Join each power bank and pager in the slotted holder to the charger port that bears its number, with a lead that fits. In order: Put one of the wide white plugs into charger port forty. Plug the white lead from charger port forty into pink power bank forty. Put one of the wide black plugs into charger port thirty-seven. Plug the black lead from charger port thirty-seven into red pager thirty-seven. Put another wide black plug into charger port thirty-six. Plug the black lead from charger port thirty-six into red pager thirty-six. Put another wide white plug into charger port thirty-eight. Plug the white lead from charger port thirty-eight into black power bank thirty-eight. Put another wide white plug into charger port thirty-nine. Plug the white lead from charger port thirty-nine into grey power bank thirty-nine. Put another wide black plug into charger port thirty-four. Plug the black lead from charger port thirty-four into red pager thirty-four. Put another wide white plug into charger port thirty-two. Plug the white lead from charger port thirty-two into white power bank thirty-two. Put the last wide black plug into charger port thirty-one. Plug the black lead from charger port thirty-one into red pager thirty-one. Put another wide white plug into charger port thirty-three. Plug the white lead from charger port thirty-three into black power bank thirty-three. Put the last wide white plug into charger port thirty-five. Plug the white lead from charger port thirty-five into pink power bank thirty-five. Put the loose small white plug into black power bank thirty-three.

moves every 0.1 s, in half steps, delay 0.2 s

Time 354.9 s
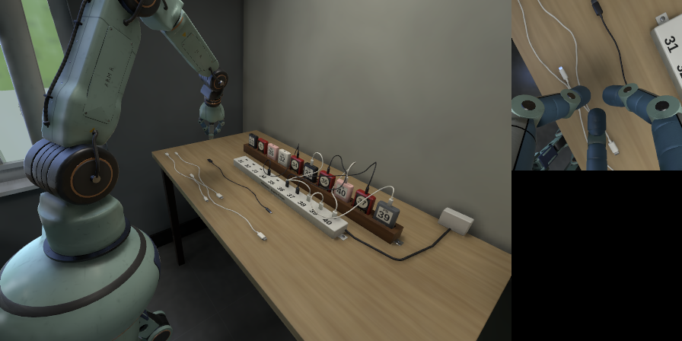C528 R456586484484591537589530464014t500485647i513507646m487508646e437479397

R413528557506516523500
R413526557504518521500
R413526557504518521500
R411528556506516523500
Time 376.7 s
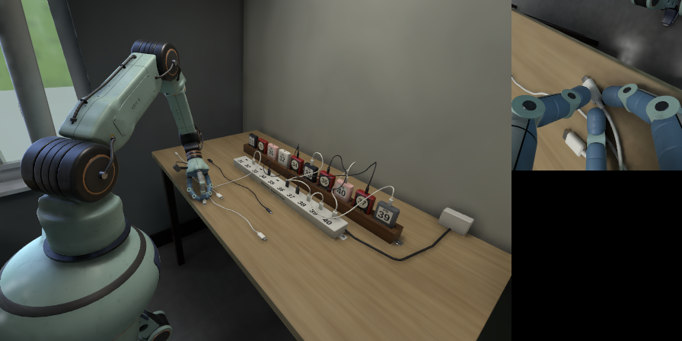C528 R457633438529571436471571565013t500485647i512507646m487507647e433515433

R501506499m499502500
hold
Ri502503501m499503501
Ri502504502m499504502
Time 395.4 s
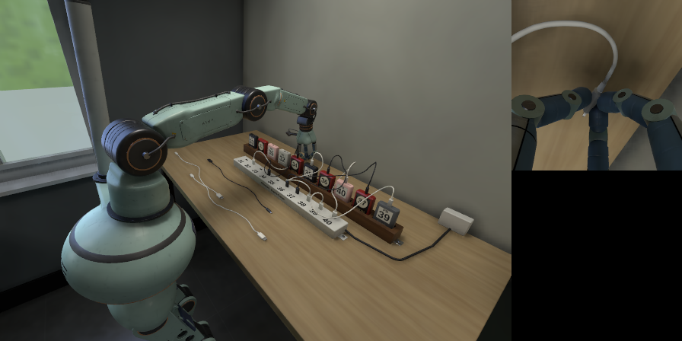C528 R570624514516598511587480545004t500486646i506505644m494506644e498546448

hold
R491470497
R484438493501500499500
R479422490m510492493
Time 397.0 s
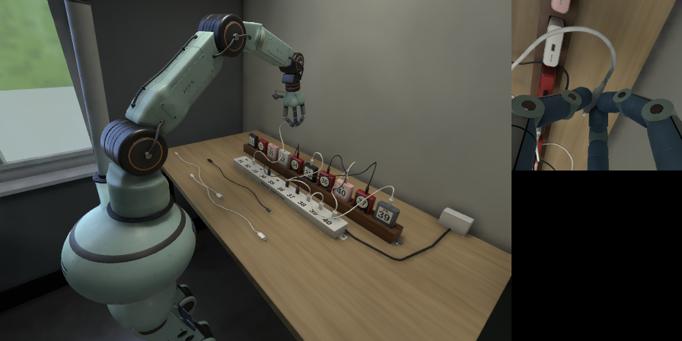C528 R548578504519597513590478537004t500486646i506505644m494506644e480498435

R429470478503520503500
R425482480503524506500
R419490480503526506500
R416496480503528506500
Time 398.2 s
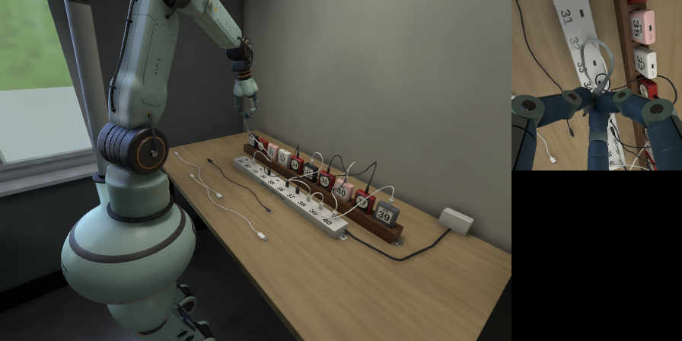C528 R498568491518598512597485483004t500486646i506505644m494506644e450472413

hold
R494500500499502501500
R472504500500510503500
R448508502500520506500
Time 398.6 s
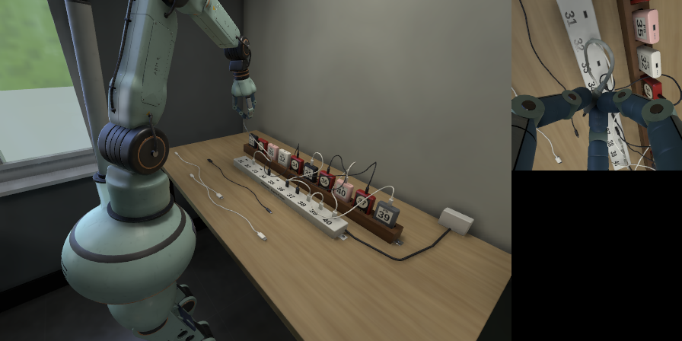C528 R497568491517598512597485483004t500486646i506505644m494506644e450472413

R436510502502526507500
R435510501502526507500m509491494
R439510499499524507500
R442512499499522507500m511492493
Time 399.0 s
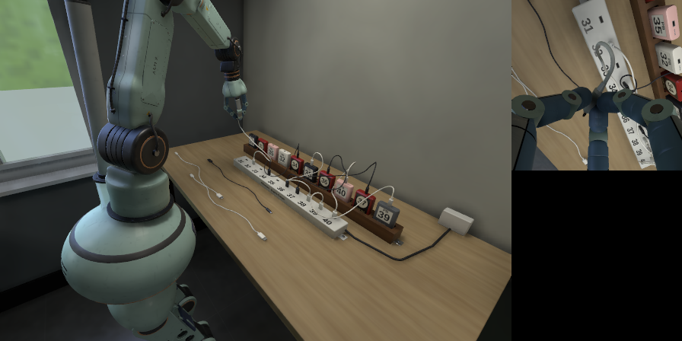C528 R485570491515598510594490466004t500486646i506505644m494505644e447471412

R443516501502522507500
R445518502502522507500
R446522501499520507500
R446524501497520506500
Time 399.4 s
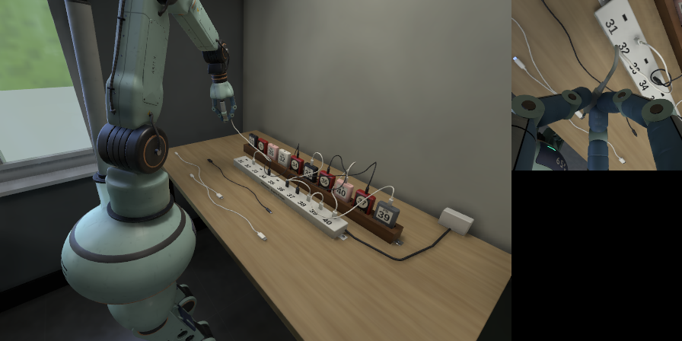C528 R472573491512599508587494451004t500486646i506505644m494505644e444471412

R448526502500520506500
R449528501500520506500
R450528499500518506500
R453528499499516504500
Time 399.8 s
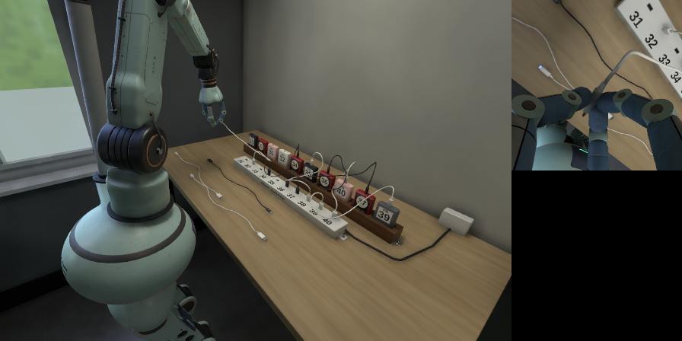C528 R462578491509599506580496440004t500486646i506506644m494505644e443471414

R453528499499516504500
R455526501500516506500
R472514500500510503500
hold
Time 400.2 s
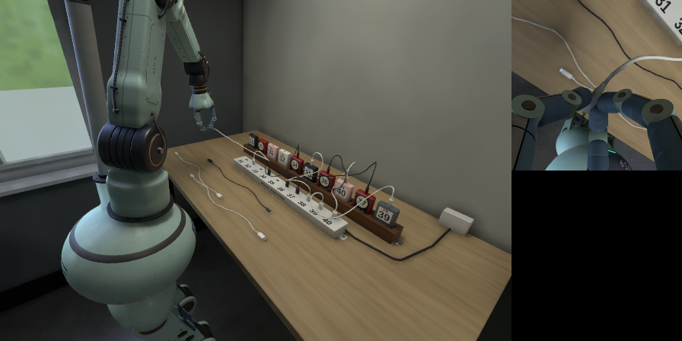C528 R451585491506600504570498429004t500486646i506506644m494505644e440472418

R500500500
hold
R500506500499502501500
R503530500491512497500
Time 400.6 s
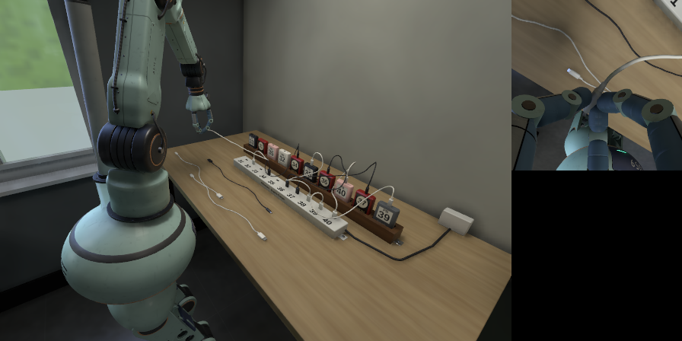C528 R450586491506600504569498428004t500486646i506506644m494505644e440473418

R504556501484520493500
R506568503480524492500
R504572501477526492500
R506572500479526490500
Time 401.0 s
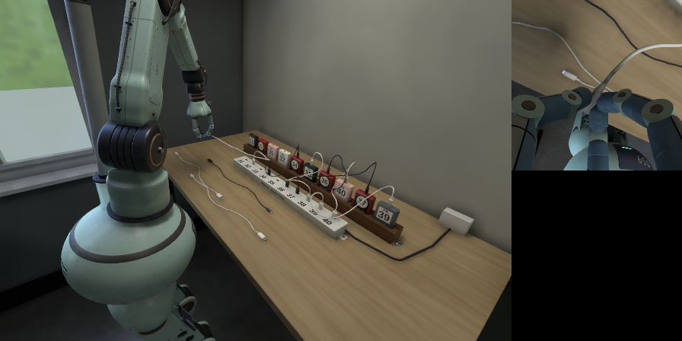C528 R450596491509599493559488420004t500486646i506506644m494505644e441478429

R506570500480524492500
R506566500482522493500
R504568499484520493500
R504566499487516493500
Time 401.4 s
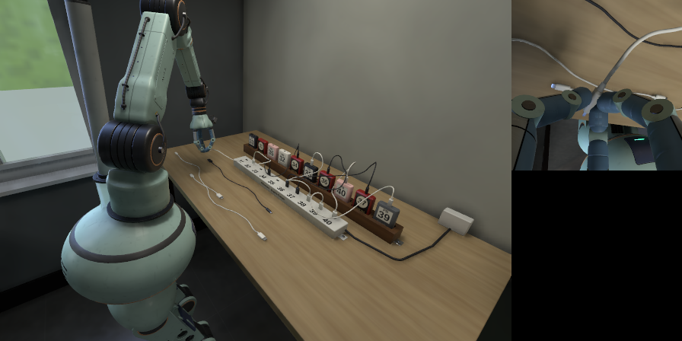C528 R451609490512597477545474414004t500486646i506505644m494505644e441486441

R507560498489514494500
R506554500490512496500
R504550499490510496500
R501540499494506497500
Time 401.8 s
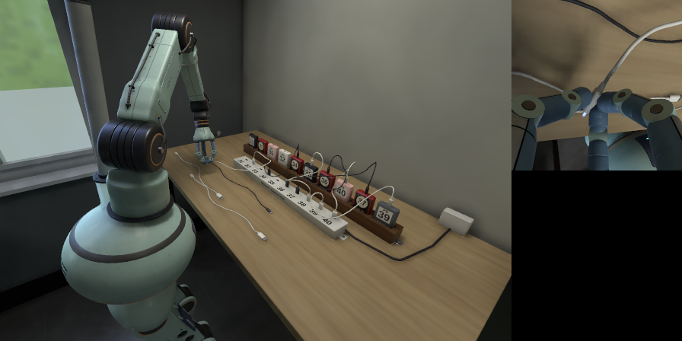C528 R453623490512593466533463413004t500486646i506505644m494505644e442497454

R501532499499504499500
R501522499499502499500
R500516500
hold
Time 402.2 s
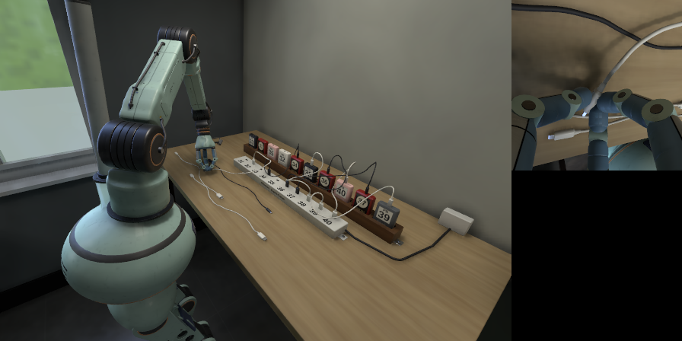C528 R453631490512591461528459413004t500486646i506505644m494505644e443505460

R500502500
hold
hold
Rt500509496i493494495m508494494
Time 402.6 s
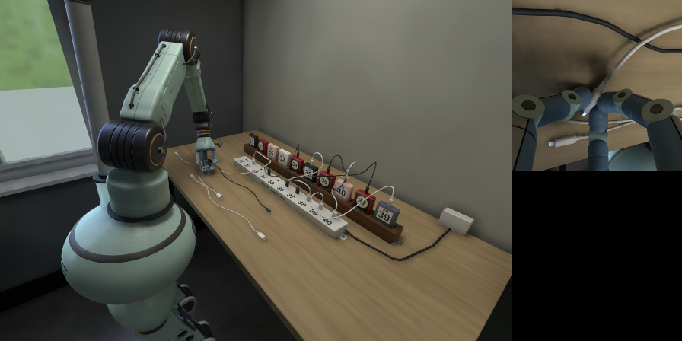C528 R453633490513591461528459413004t500486646i506505644m494505644e443507461

Rt500503499i497498499m503498499
Rt500499500i501501500m499501500
Rt500497500i503502500m497502500
Rt500495500i504502500m496502500
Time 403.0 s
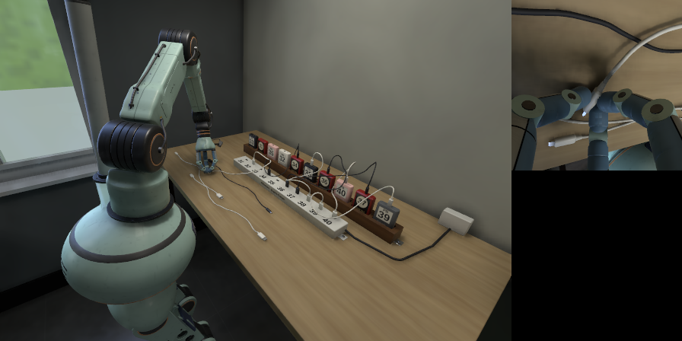C528 R453633490513591461528459413006t500485646i506506644m493506645e443507461

Rt500493500i508503501m492503501
Rt500493500i509503502m492503501
Rt500492501m493502501
Rt500493502m496501501
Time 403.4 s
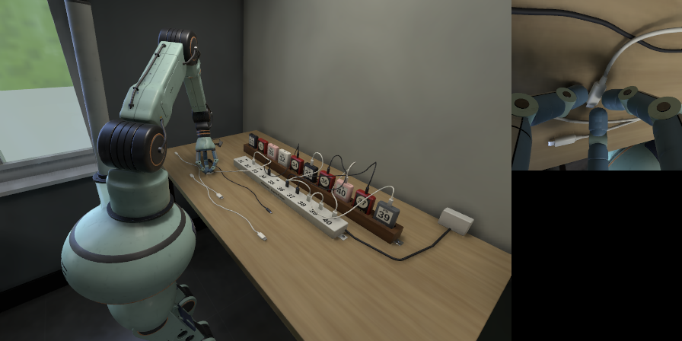C528 R453632490513591461528459413016t500481645i512509645m488509645e443507461

Rt500493502i502501501
R500500503t500493503
R500498503i501500501
hold
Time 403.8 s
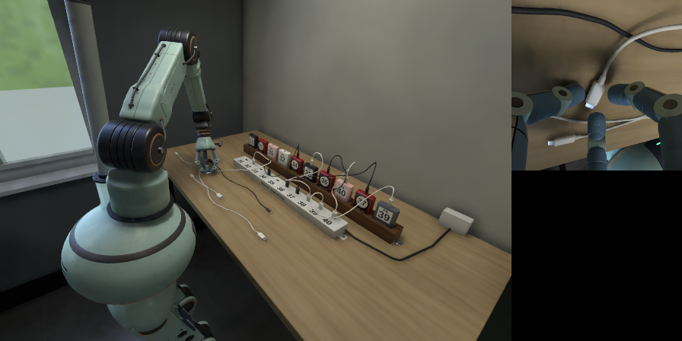C528 R453632490513591461528459413025t500478645i517511646m483510646e443507461

R500500500
R500498500t500495502
R500492500
R500484500
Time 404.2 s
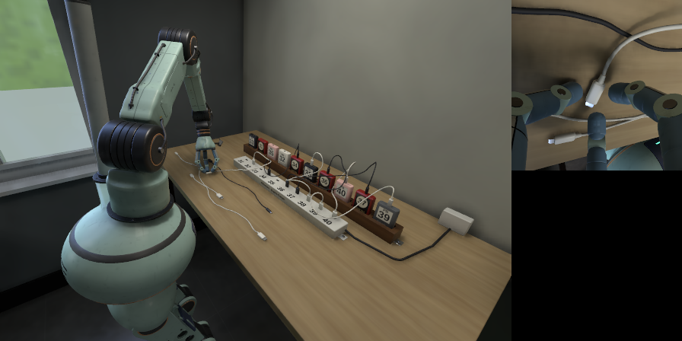C528 R453631490513591461528459413027t500476647i518511647m483510646e443506460

R500472500t500503500
R500466500t500506499
R500476500
Rt500503499
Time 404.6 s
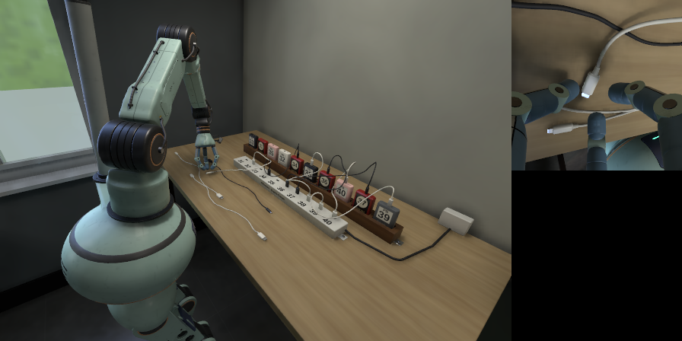C528 R453626490513591461528459413027t500476648i518511647m483510646e442503458

hold
hold
R504500501504488510500t500505500i495497500m504498500
R507498501509476520500
R511496500509472523500t500505500m504498500
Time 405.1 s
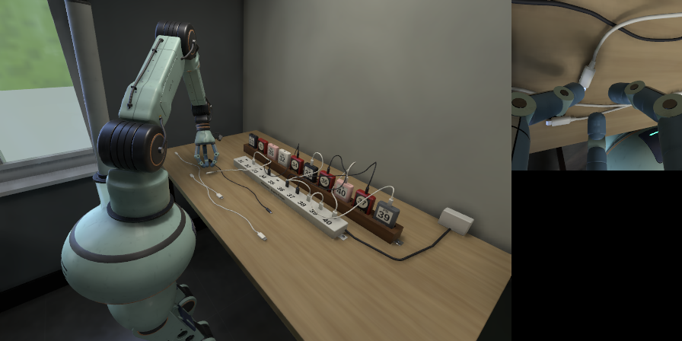C528 R453625490512591461529459413025t500479647i518510647m483510646e443502457

R510498501507472524500t500504498i495497497m504497498
R510498501507472524500t500501500i499499500m500499500
R510498501509472523500m500500501
R510498501509472523500t500500501
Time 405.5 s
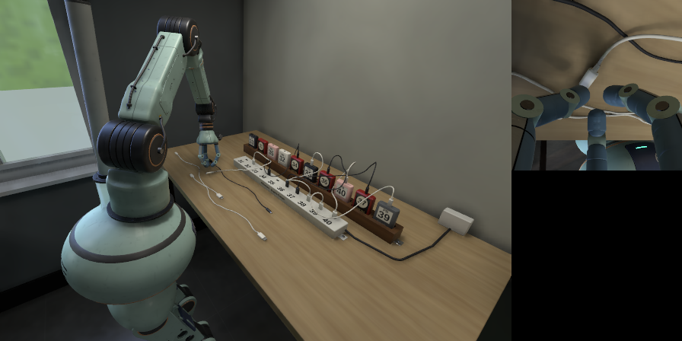C528 R455625490505595468550470419014t500485646i513507646m487508646e446499454

R510498501509474523500
R511498503507474524500
R510498504507472524500
R510500504509472523500
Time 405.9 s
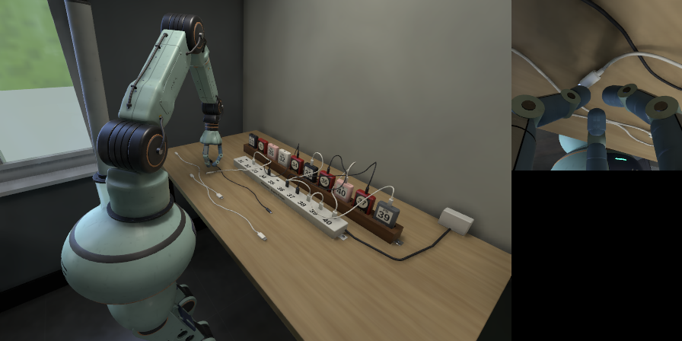C528 R457624491493596475571487431014t500485647i513507647m487508647e451498451

R510498501509472523500
R510498501509472523500
R509498503509472523500
R510500504507472524500
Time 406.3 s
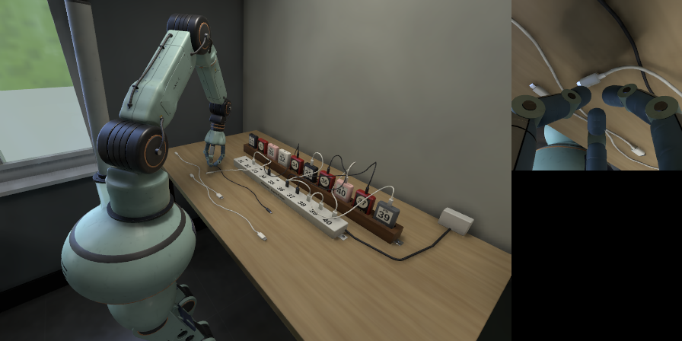C528 R459624491483596478584502446014t500485647i513507647m487508647e455498451

R511500503507472524500
R510500501509472523500
R509498503507472521500
R509498503507472521500
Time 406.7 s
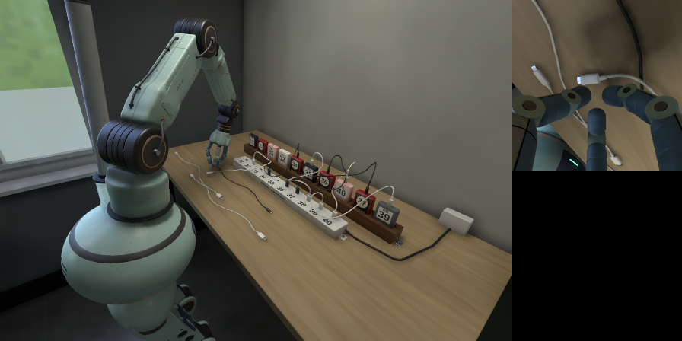C528 R461624492469593478592523468014t500485647i513507647m487508647e461501451

R509500503507474524500
R511500503507474524500
R511500503509472523500
R510498504509472523500
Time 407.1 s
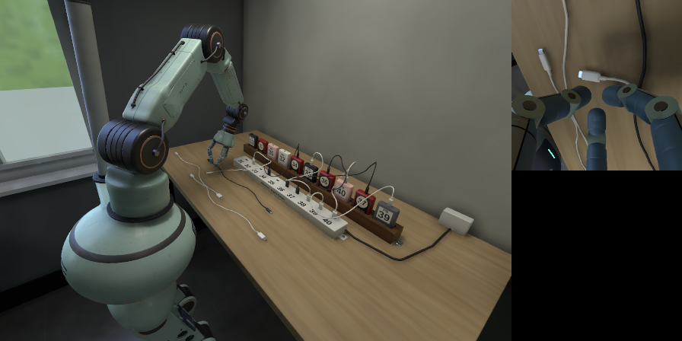C528 R462623493459588476591540488014t500485647i513507647m487508647e465506453

R509500503507472524500
R509500503507472524500
R510500504509472523500
R509500503507474521500
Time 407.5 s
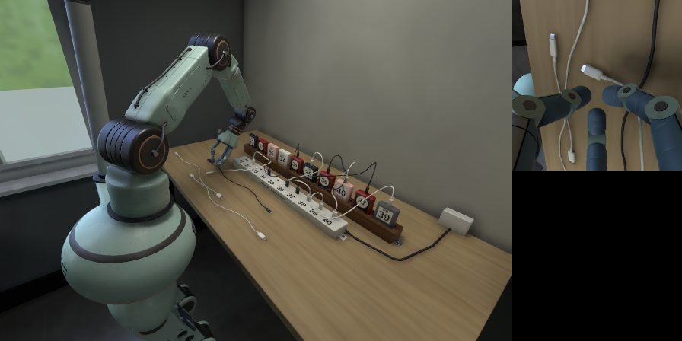C528 R464623493449582472583555510014t500485647i513507647m487508647e469512455

R509500503506474523500
R509500503507472524500
R509500503507474521500
R506500503504484513500
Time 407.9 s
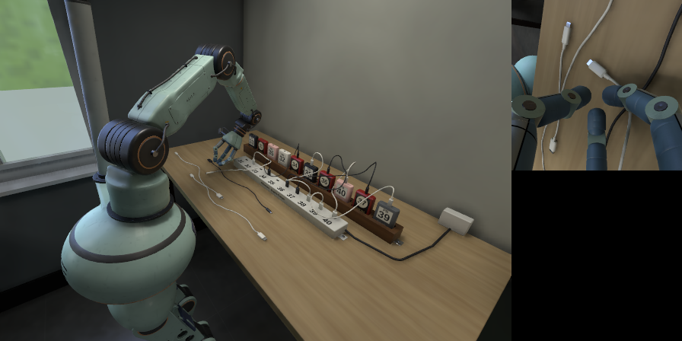C528 R466622494443575466571565527014t500485647i513507647m487508647e472517457

hold
hold
R474528492500512500500
R455552484500522500500
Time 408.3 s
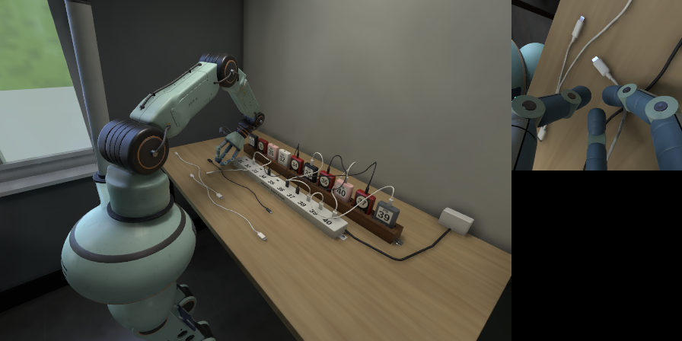C528 R467622494440571462559571538014t500485647i513507647m487508647e473522459

R463546486500518500500
R486526495
R499516499
R500514500
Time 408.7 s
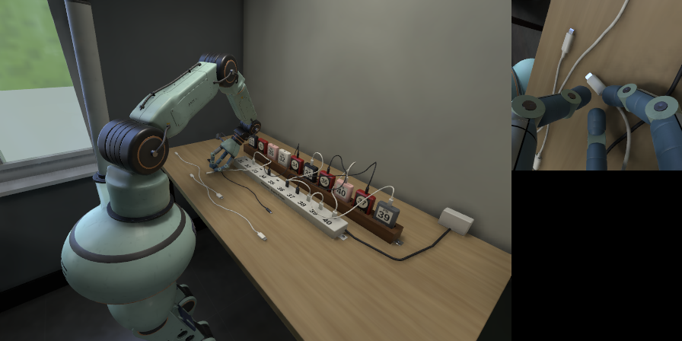C528 R460630492437570468563571531014t500485647i513507647m487508647e473522459

R497510500
R497506500
R497502497
R494502497m500501500
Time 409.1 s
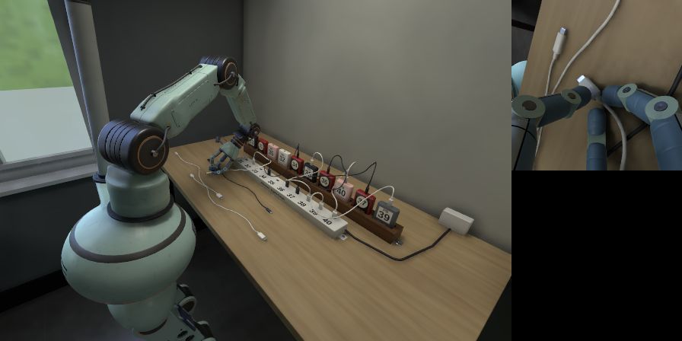C528 R460633492436570468563571531013t500485647i513507647m487507647e473524460

R494502497i501501500
R494502497
R496504499i501502500
R497506500
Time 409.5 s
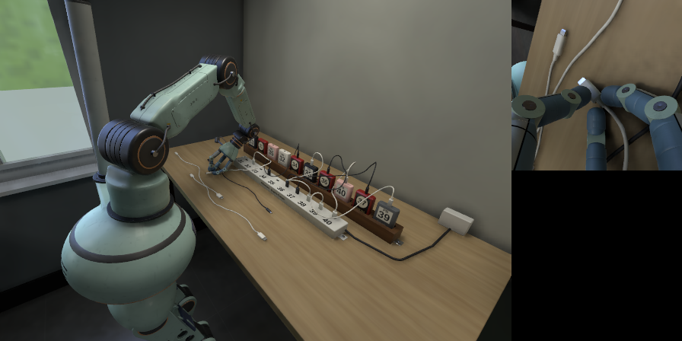C528 R459633491437571469563571531012t500485647i512506646m488507646e473524460

Rm499502501
Ri502503501m499503501
R499504499i502504502m499504501
hold
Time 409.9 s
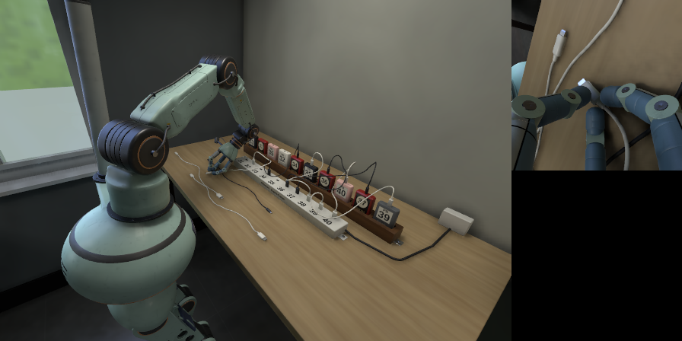C528 R459634491437571469563571531012t500485647i512506646m488506646e473524460

Ri502505502m498505502
R497506500
R499508501i503505502m498506502
Ri503506503
R497508500m498507502
Ri504507503
Ri504508503m498508502
Rt500505500i498503502m503503502
R499510499i497501501m503501501
R499512499t500505500i497500501m504500501
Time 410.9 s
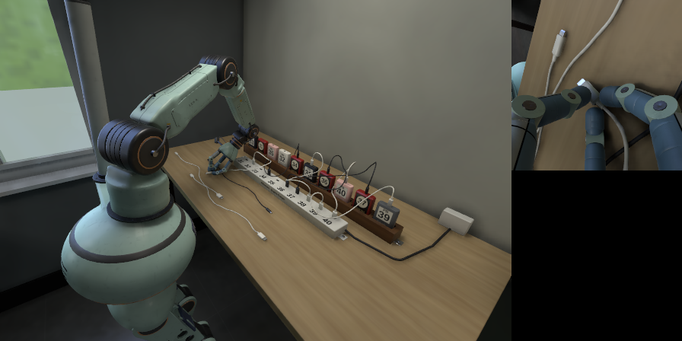C528 R459634491436571469563571531011t500485647i512505646m487505646e473524460

Rt500505500i496500501m505500501
R497510500t500502499i499503500m501503500
Rt500508496i492499497m508499497
Rt500509496
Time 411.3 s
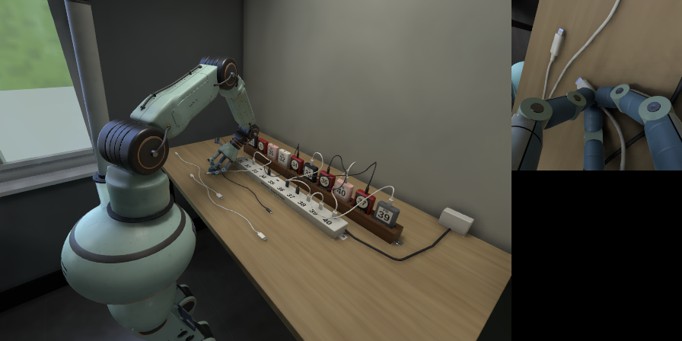C528 R459634491436571469563571531003t500490648i509501646m491501646e473525460

Rm509500497
Rt500509496i492499497m509499496
Rt500510495i491498496m510498495
Rt500511495i490497495m511498495
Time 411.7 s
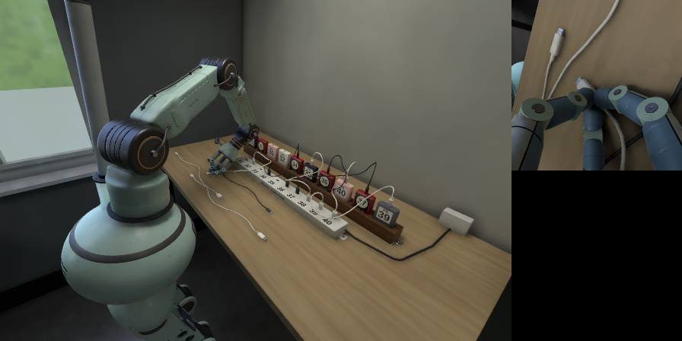C528 R459634491436570468563571531002t500490648i507501645m491501646e473525460

Rt500512494i489497494m513497494
hold
Rt500513493i487496493m515496492
R496506499t500509495i491498495m509498495
R496500499t500507497i494500498m507500498
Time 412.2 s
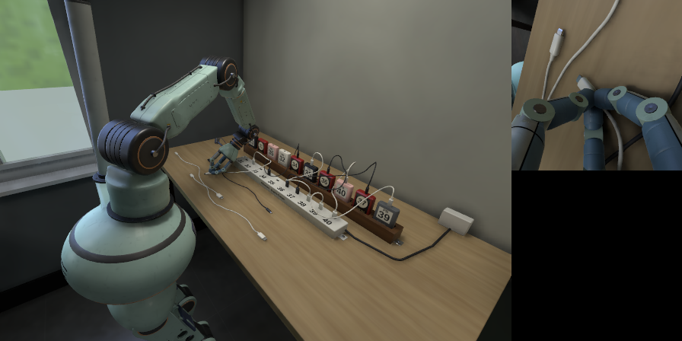C528 R459635491436570468563571531000t500491647i507501645m492501645e473525460

R497492500
R499484499m507499497
R499476499i494497497
R500466500
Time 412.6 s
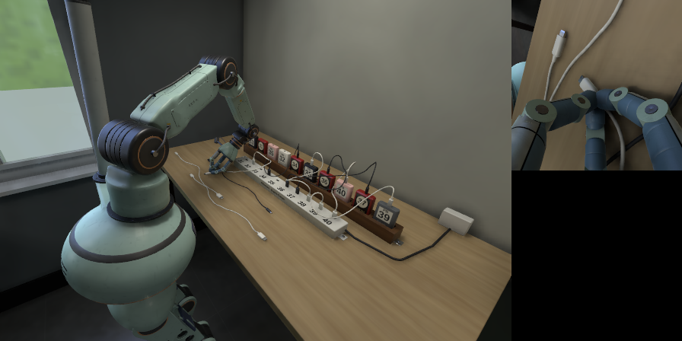C528 R458633491437571468563571531000t500494646i507503646m493503646e473523460

R500458500
R500452500t500505497
R500452500
R500470500
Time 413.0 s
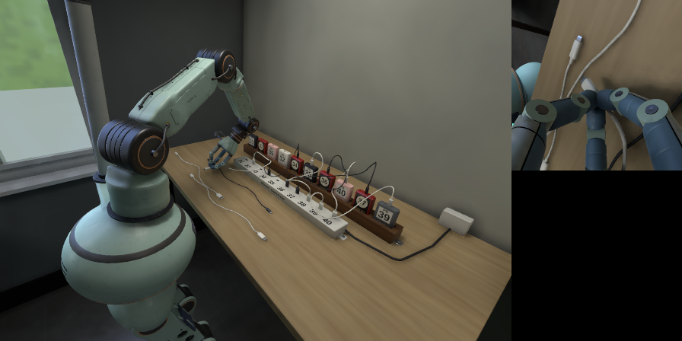C528 R458624491437571469563571531000t500493647i507504646m493503646e471517457

hold
hold
hold
R500500500
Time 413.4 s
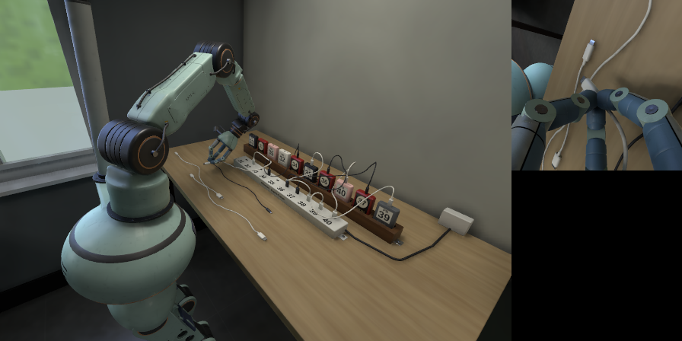C528 R458620491437571468563571531000t500493646i507504646m493503646e471515456

R501496499503500500500
R510480490516504496500
R521462481528506491500
R525450477534506488500
R525450477534506485500
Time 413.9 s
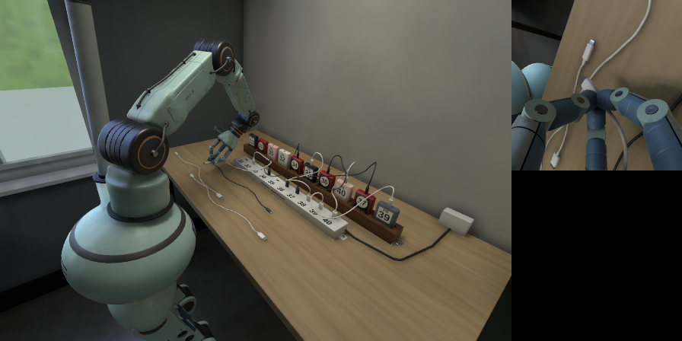C528 R459619491437573473565569534000t500493646i507504646m493503646e471511454

R524454478532506484500
R525454480532504481500
R527456481531502480500
R527458481529502478500
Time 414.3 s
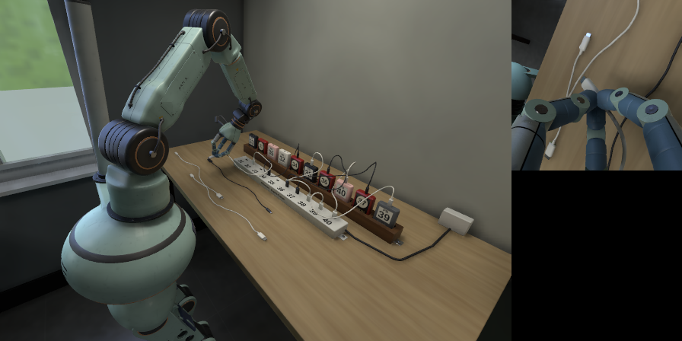C528 R465609487444583495573551546000t500493646i507504646m493503646e469493439

R529460484527502476500
R530460487525502474500
R532464490525502474500
R537466491524500473500
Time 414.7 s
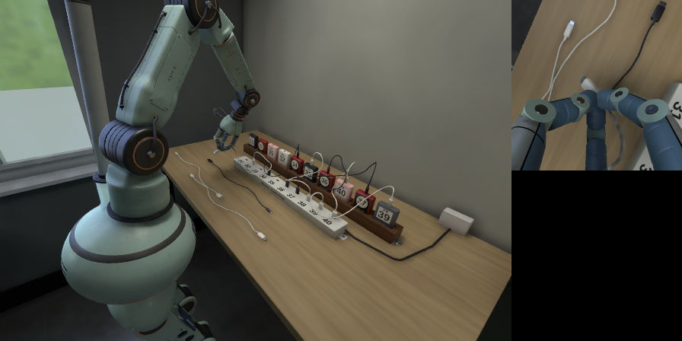C528 R472599483461591518581524554000t500493646i507504646m493503646e461478421

R540466494521500470500
R542466497522500469500
R547468498521500467500
R548470499518502467500
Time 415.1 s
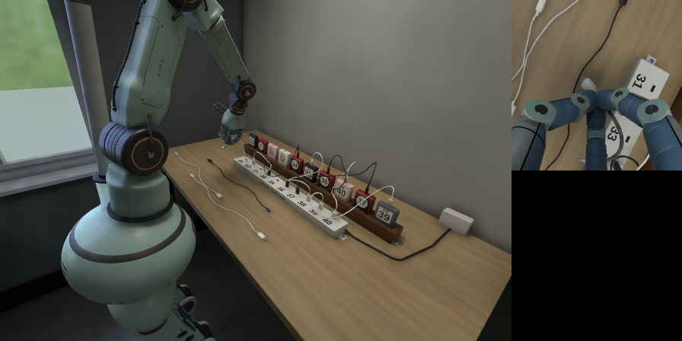C528 R479592482478592532583500555000t500493646i507504646m493503646e456473412

R551470502515502467500
R554470502512500464500
R557472505511500463500
R561476506509500465500
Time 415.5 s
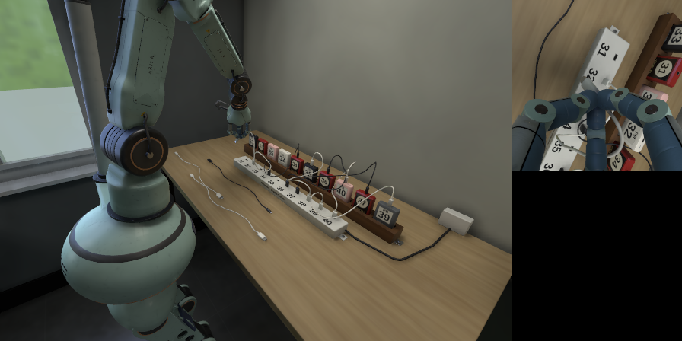C528 R492584482504589546579469553000t500493646i507504646m493503646e449469403

R571482513505500463500
R581492523504502462500
R585508533500502466500
R591524538497504472500
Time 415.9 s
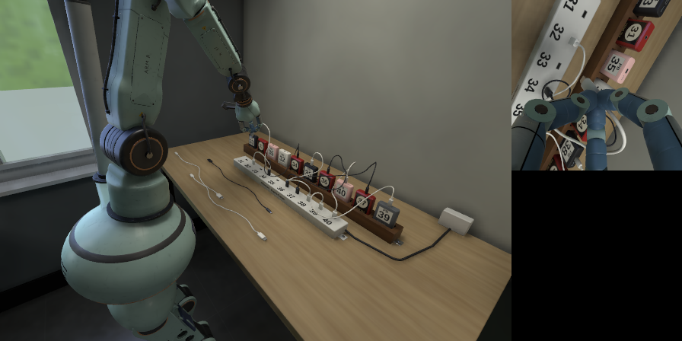C528 R507579484527582551567446551000t500493646i507504646m493503646e450470404

R591538544495504476500
R584548546494504480500
R568564542493502487500
R553574535493502496500
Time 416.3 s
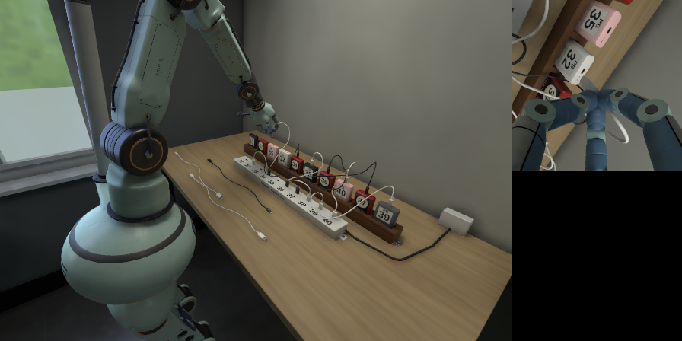C528 R525584491542577549558436551000t500493646i507504646m493503646e458475413

R530550524496502499500
R510518510
hold
hold
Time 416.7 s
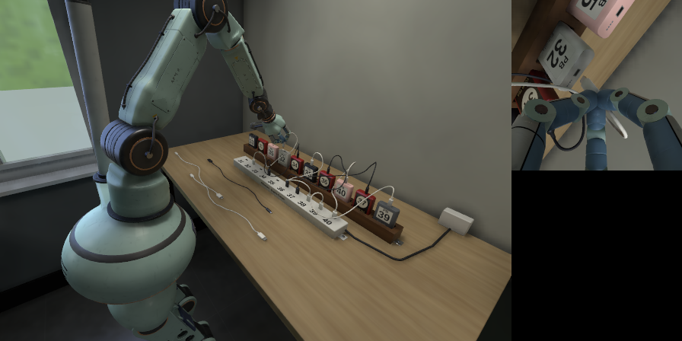C528 R537596498547576544555436553000t500493646i507504646m493503646e469484425

hold
hold
R511508503500502500500
R521514504501504501500
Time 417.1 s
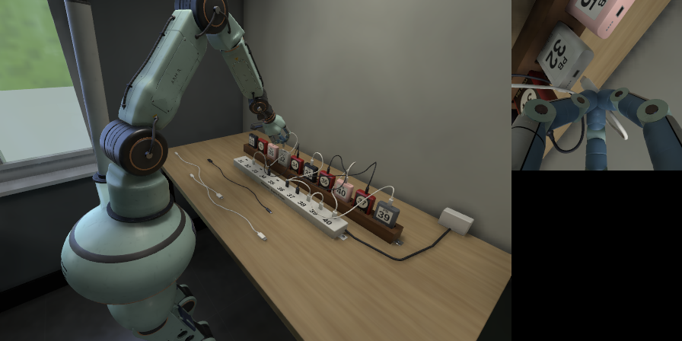C528 R537596498547576544555435553000t500493646i507504646m493503646e469485426

R516516504
R506514503
R500510500
R500508500
